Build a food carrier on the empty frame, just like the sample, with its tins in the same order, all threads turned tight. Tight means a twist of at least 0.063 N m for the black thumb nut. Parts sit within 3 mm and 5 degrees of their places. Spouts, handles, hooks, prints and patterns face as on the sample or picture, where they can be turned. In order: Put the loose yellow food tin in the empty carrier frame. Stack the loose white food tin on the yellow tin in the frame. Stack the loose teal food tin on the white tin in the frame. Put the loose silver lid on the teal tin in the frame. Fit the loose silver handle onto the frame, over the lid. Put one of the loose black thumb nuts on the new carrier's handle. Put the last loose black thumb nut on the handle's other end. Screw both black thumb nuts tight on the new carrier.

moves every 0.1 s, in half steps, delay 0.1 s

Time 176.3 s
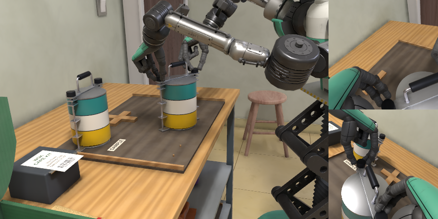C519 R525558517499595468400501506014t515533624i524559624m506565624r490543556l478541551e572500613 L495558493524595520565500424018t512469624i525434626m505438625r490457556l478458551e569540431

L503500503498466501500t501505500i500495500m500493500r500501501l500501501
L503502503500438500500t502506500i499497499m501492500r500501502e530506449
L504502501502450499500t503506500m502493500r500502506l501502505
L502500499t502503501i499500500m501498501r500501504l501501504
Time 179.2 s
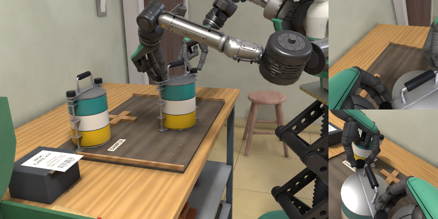C519 R524558517498595468400500508018t515532624i525562625m506568625r490543556l478541551e571500613 L495558494526595517555500417019t520471624i524439625m505437625r491461559l478461553e567538435

R501498502500504500500t500493500i500508500m500506500r500499502l500499501 L500494500t498508500i500491500m500492500r500500502l500500502
R502488501500508500500t500493500i499509500m501506500r500498506l501498505 L498482499t496508500i500491500m501493500r500500504l501501502
R507474504500512500500m501503500r500499504l500499504 L492464494t496505500i500493500r500500503l501500505
R515460508502514499500t500497500i499502500m500498500r501497504l500499503e514472496 L481450484r500500502
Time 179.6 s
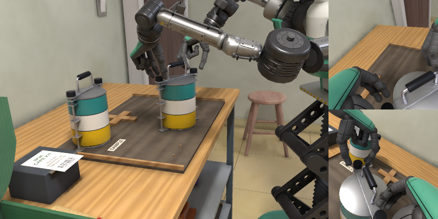C519 R525557517496595468401500513031t515526624i524570625m506574625r490541560l478540554e571499612 L494555494526595516554500416034t517478625i524430625m505429625r491461561l479461555e567537436

R524450520500512500500i500499500m500496500r500498504l500500502 L488444472r500500502l500500503
R533444537m500496500 L517448456i500499500l500500502
R537448552500502500500r500500502l501500502 L548456448r499500502
R536456565r500501502 L570464446e538510419
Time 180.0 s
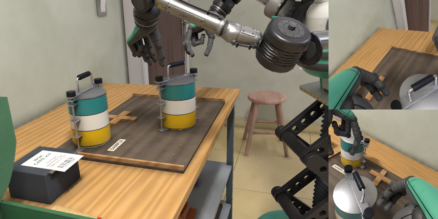C519 R530547523494594468402500520031t515524624i524570625m506570625r490539564l478540556e576495615 L495544487526595517554500416036t516479625i524428625m506428625r491461564l479461559e566531436

R529464563l500500502 L571472454r500499501e538508428
R519476549l500500502 L553482467r500499501
R510486530r500500501 L530490482r500499501
R504494514 L512496493
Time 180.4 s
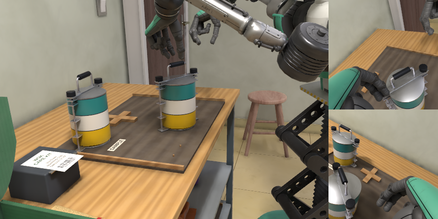C519 R535540534493595468402500520031t515524624i524570625m506570625r490540566l478540559e586499627 L508539478526595516554500416036t516479625i524428625m506428625r490460565l479461559e574533421

hold
hold
hold
hold
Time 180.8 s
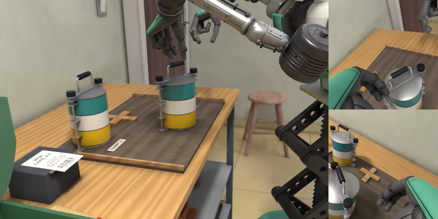C519 R536540535494595468402500520031t515524624i524570625m506570625r490540566l478539559e588499628 L509539478526595517554500416036t516479625i524428625m506428625r490460566l479461559e575534420

hold
hold
hold
hold
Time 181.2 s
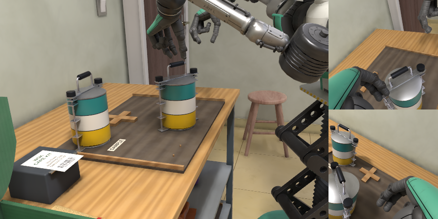C519 R536540535494595468402500520031t515524624i524570625m506570625r490540566l478539559e587499628 L509539478526595516554499416036t516479625i524428625m506428625r490460566l479461559e575534420

hold
hold
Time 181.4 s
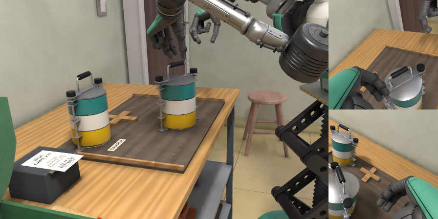C519 R536540535494595468402500520031t515524624i524570625m506570625r490540566l478539559e587499628 L509539478526595516554500416036t516479625i524428625m506428625r490460566l479461559e575534420

R500500500
done
